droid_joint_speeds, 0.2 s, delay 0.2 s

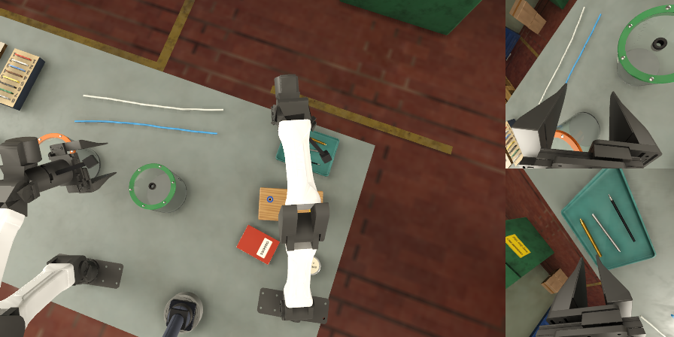R joints 13 48 50 71 105 -46, 547 -268 76, 24 -22 -95, -80 51 -32, 22. L joints -9 -20 123 48 66 102, 365 239 176, 50 -33 -80, -86 -33 -40, 75. Camera 245 -153 997, 19 3 -98, 16 -99 0

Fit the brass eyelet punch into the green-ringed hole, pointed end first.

[0.08, 0.43, -0.54, 0.40, 0.21, -0.41, 0.71, 0.00, 0.00, 0.00, 0.00, 0.00, 0.00, 0.00]
